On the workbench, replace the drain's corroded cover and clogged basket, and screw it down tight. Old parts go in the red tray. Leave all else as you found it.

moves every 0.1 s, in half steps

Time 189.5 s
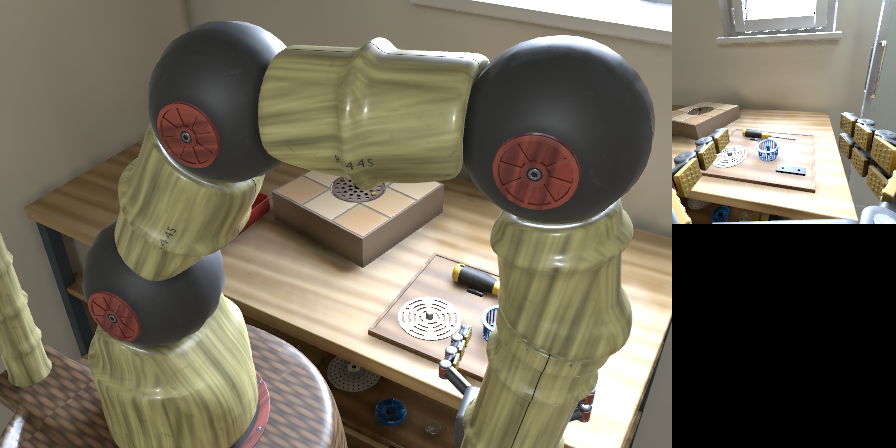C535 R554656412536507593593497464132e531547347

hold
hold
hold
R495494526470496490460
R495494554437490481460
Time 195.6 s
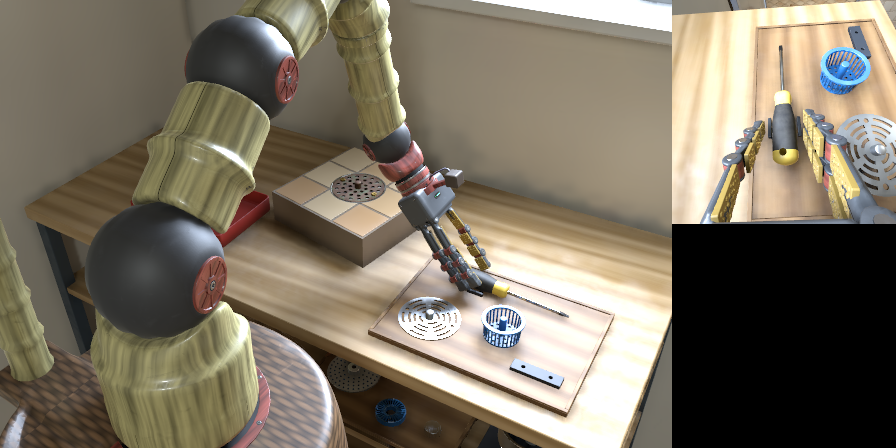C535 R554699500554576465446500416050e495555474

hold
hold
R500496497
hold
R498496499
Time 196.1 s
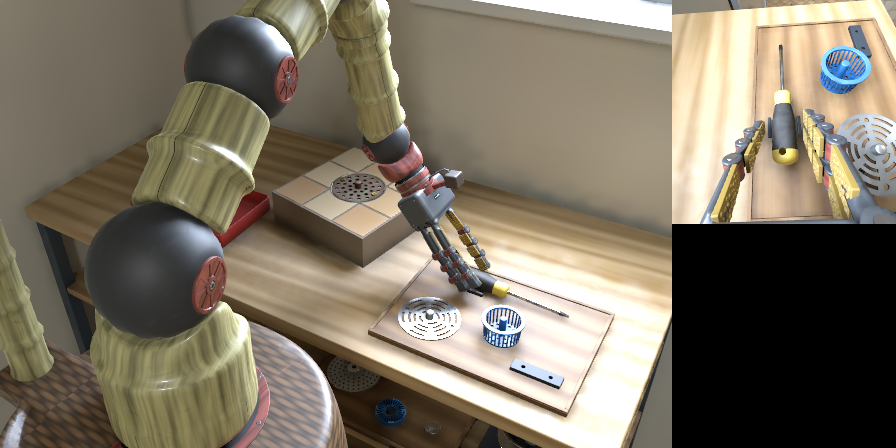C535 R554699499554576465446500416050e495555474

hold
hold
R501496496
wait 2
R500502497
R500506497
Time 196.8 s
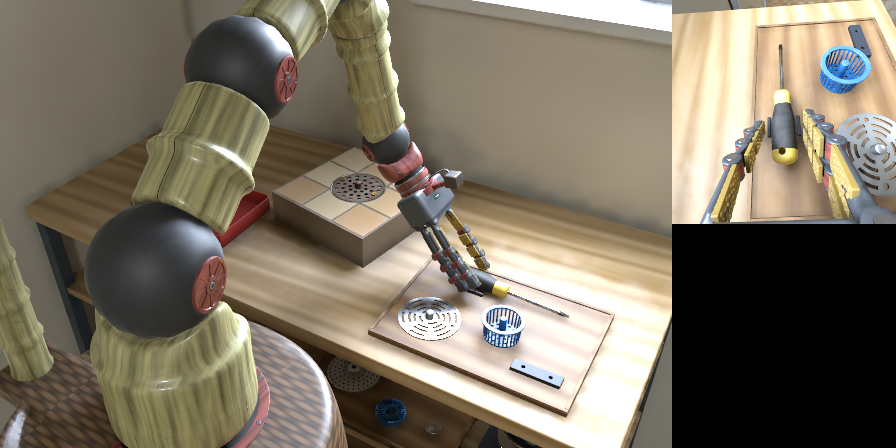C535 R554699499554576465446500416050e495555474

R500510497
R501508498
R500496497
hold
hold
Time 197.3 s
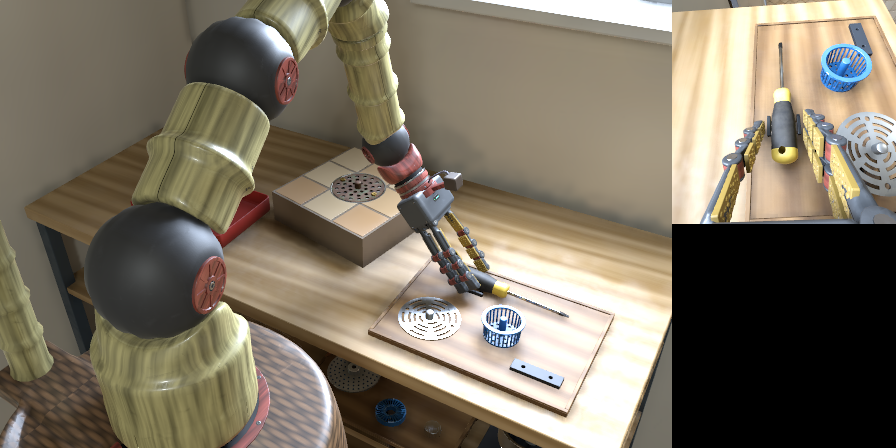C535 R554700500554576465446500416050e495556474

hold
hold
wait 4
R502496497500500500478
hold
hold
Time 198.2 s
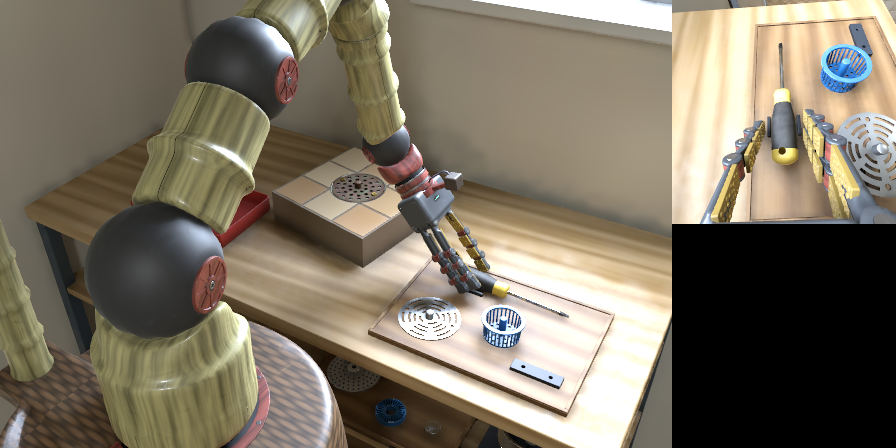C535 R554700499554576465446500416049e495556474

hold
hold
hold
hold
hold
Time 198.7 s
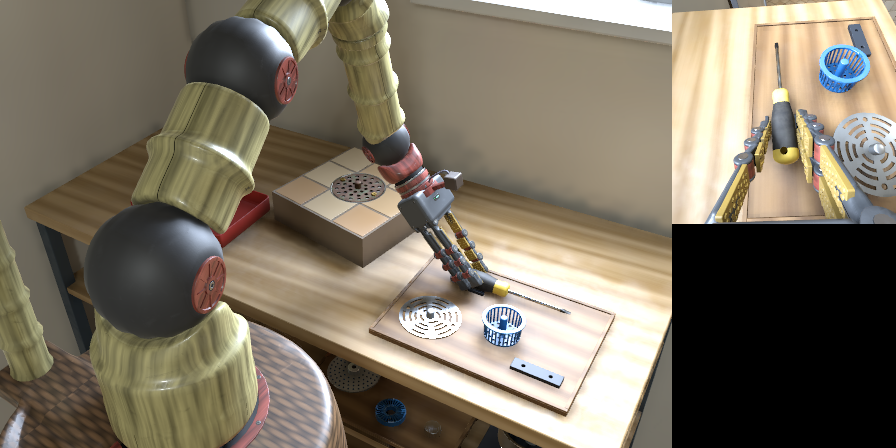C535 R554700500554576465446500416033e495556474

R501484496504500505500
R501462496508500513494
R504436495515500523500
R506418492523500537500
R509410492528500546500
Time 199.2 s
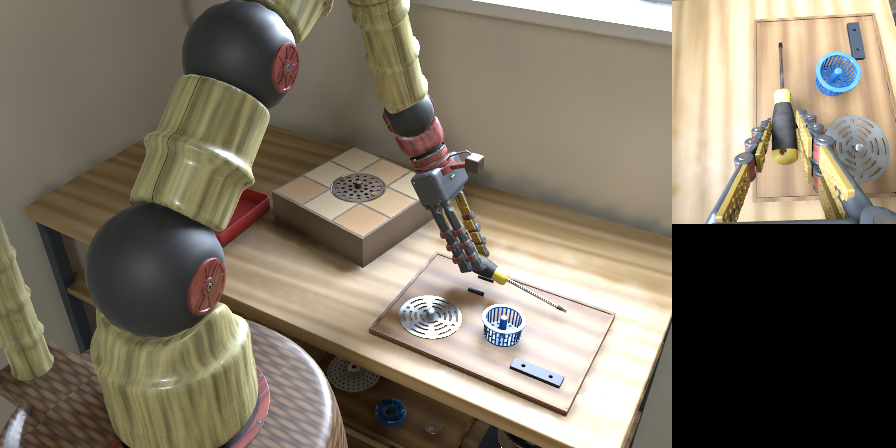C535 R554690499542587473446499416032e499542464

R512408491532500551500
R510410493532500554500
R512414494534500555500
R511418496536500556500
R509426494539500561500
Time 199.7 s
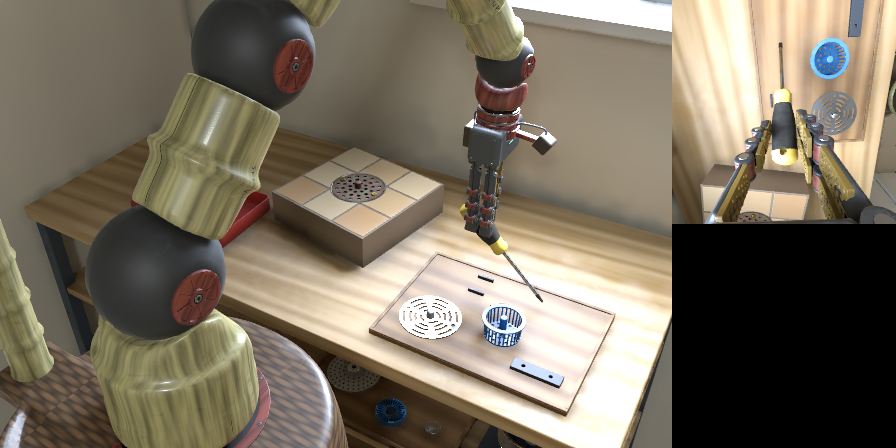C535 R557667497493600504446499416032e509524441

R509432494541500565500
R509450494543500566500
R510468497542500564500
R507488498538500556500
R504498498533500547500
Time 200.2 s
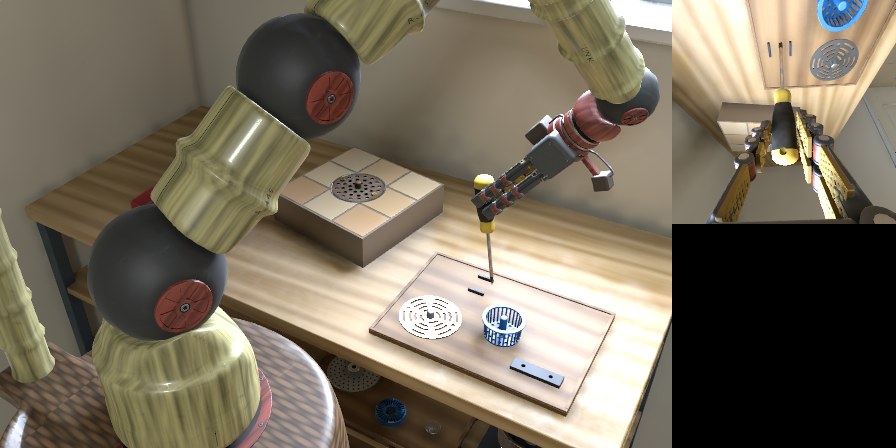C535 R559659496445576535446499416032e529533430

R498502496520500530500
hold
hold
hold
R497496500
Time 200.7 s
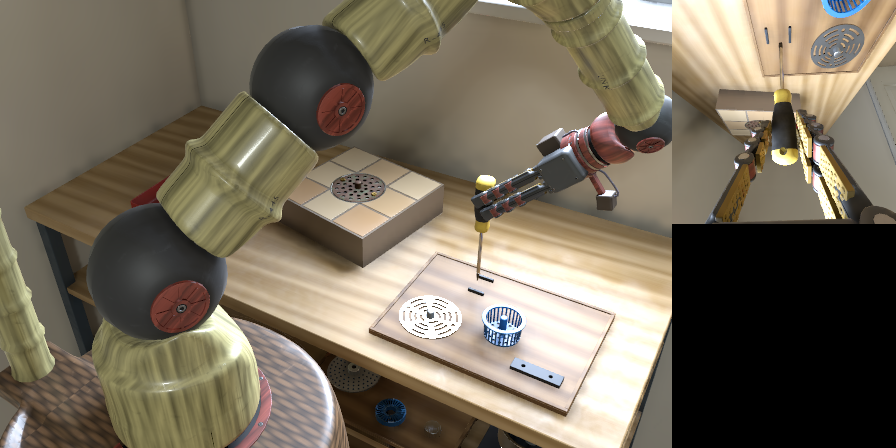C535 R559659496439569539446500416032e535539429

hold
R499498502
hold
R494498501
hold
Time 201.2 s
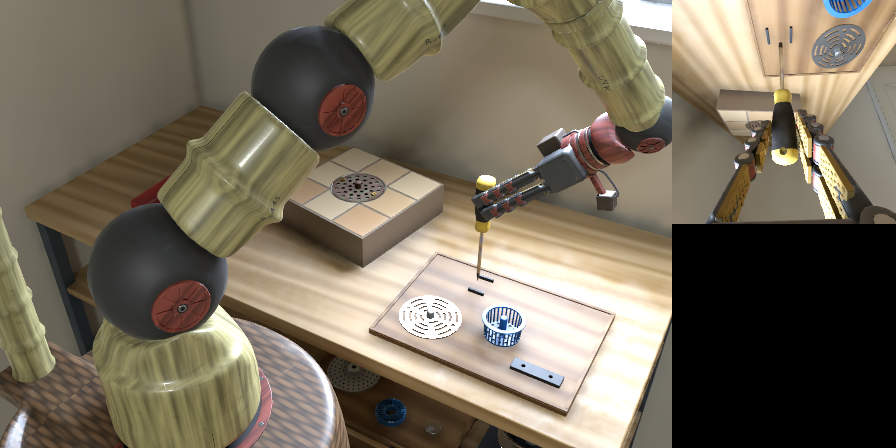C535 R559659496439568539446500416032e535540429

hold
R498496499
R498498499
R498502499
R497508500
R496510499
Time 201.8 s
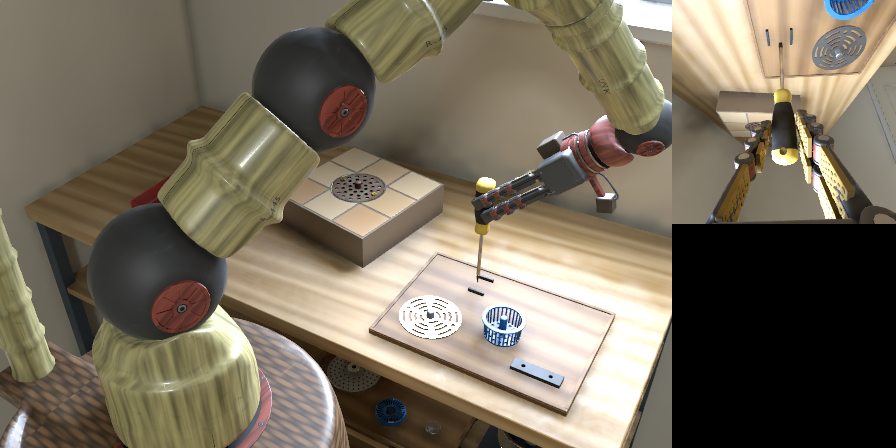C535 R559661497439568539446500416032e536540429

R496508499
R498506499
R498506499
hold
R496496499
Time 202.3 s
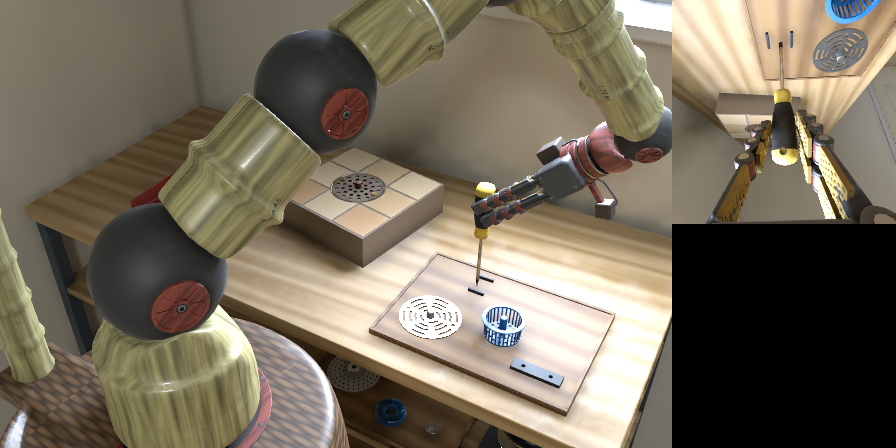C535 R559663496438568540446500416032e537542430

R496496499
hold
hold
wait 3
R497496500493500490500
R497496500485500477500
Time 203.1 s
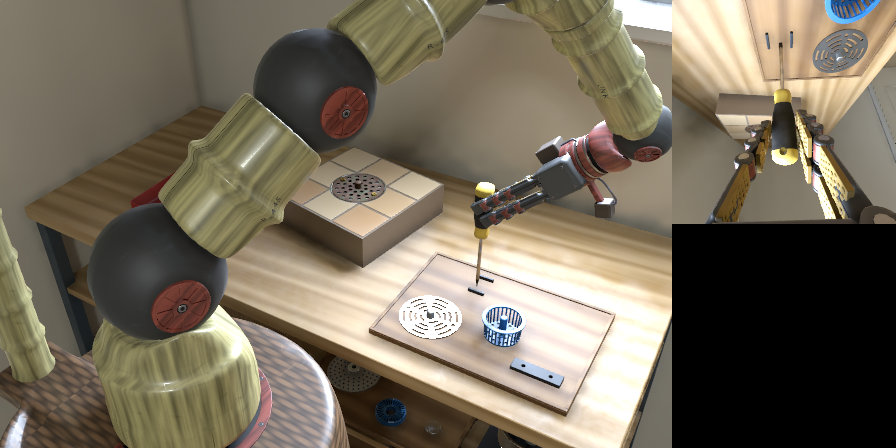C535 R559663496440570538446500416032e536541430

R494498501479500467500
R493498500479500465500
R496500499481500466500
R498502499479500467500
R498504499479500467500
